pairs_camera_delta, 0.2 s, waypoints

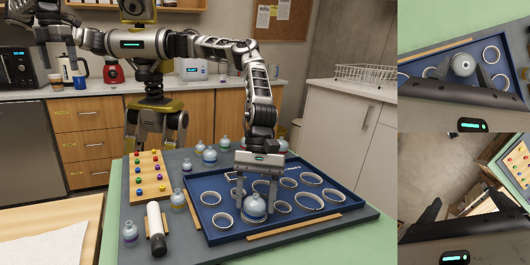R -459 -221 728, 0 92 38, 94 13 -31, 110. L 129 167 506, -12 99 -12, -97 -9 22, 60. Base. Camera 1207, 0 -92 -38

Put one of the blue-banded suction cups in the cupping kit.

R: position x=+0 y=+0 z=+0 | L: position x=+0 y=-2 z=-1 grip=+5 | base forward=+0 left=+0 turn_left=+0.0
